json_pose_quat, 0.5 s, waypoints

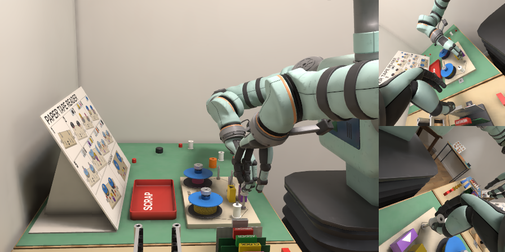R 314 -30 77, 0 3 -100, -26 96 3, 10, tips 13 28 104, 20 51 105, 5 50 105. L 352 171 172, 0 0 -100, -35 94 0, 33, tips 13 -17 104, 18 -62 105, 3 -62 105. Base. Camera 530 802 438, -9 -97 -25, -100 8 3
{"right": {"position": [0.314, -0.030, 0.077], "rotation": [0.001, -0.133, 0.991, 0.017], "gripper": 0.010, "thumb": [0.013, 0.028, 0.104], "index": [0.020, 0.051, 0.105], "middle": [0.005, 0.050, 0.105]}, "left": {"position": [0.352, 0.171, 0.172], "rotation": [0.002, -0.176, 0.984, -0.001], "gripper": 0.033, "thumb": [0.013, -0.017, 0.104], "index": [0.018, -0.062, 0.105], "middle": [0.003, -0.062, 0.105]}, "base": [0.000, 0.000, 0.000]}

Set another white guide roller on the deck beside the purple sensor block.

{"right": {"position": [0.313, -0.029, 0.042], "gripper": 0.012, "thumb": [0.013, 0.027, 0.104], "index": [0.020, 0.053, 0.105], "middle": [0.006, 0.051, 0.105]}, "left": {"middle": [0.003, -0.063, 0.105]}}
